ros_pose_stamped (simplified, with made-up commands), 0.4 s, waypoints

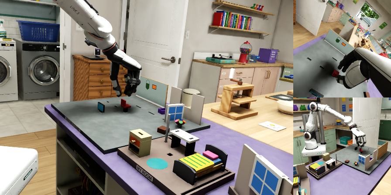R 388 569 107, 4 2 -100, 78 63 5, 22, tips 22 45 176, 34 88 178, 9 88 178, -14 57 94, -30 56 85. Base. Camera 473 -488 378, 2 97 -26, 100 1 10
pose: {position: {x: 0.3883, y: 0.5695, z: 0.1074}, orientation: {x: 0.432, y: 0.902, z: 0.019, w: 0.014}}
gripper: {position: 0.0216}
thumb: {thumb_x: 0.0216, thumb_y: 0.0452, thumb_z: 0.1764}
index: {index_x: 0.0336, index_y: 0.0883, index_z: 0.1780}
middle: {middle_x: 0.0086, middle_y: 0.0881, middle_z: 0.1778}
ring: {ring_x: -0.0138, ring_y: 0.0575, ring_z: 0.0940}
little: {little_x: -0.0304, little_y: 0.0556, little_z: 0.0846}
base: {forward: 0.0000, left: 0.0000, turn_left: 0.000}

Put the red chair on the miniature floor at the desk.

pose: {position: {x: 0.3905, y: 0.5693, z: 0.0742}, orientation: {x: 0.435, y: 0.900, z: 0.020, w: 0.007}}
gripper: {position: 0.0217}
thumb: {thumb_x: 0.0215, thumb_y: 0.0453, thumb_z: 0.1764}
index: {index_x: 0.0336, index_y: 0.0885, index_z: 0.1778}
middle: {middle_x: 0.0086, middle_y: 0.0882, middle_z: 0.1779}
little: {little_x: -0.0302, little_y: 0.0556, little_z: 0.0847}
base: {forward: 0.0000, left: 0.0001, turn_left: 0.000}
